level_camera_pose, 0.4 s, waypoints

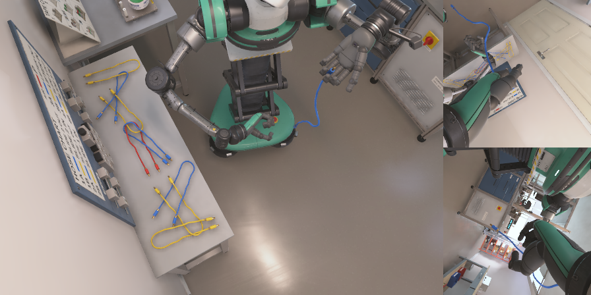R 176 1205 543, 94 29 -19, 20 1 98, 14, tips 17 26 107, 17 68 108, 6 43 74, -10 40 66, -22 39 60. L 272 746 502, -73 -30 -62, 23 -95 19, 0, tips 64 -96 80, 23 -81 105, 5 -84 111, -14 -79 106, -32 -69 92. Base. Camera 2209, -2 93 36, 100 2 0
R544801386594529481520501598014t500500500i500500500m500500500r500500500l500500500 L568686375427470438523405519000t500500500i500500500m500500500r500500500l500500500 B500500500

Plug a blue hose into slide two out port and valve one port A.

Ri499500500l500500499 Lt501499499r501501500l500500501 B501500496
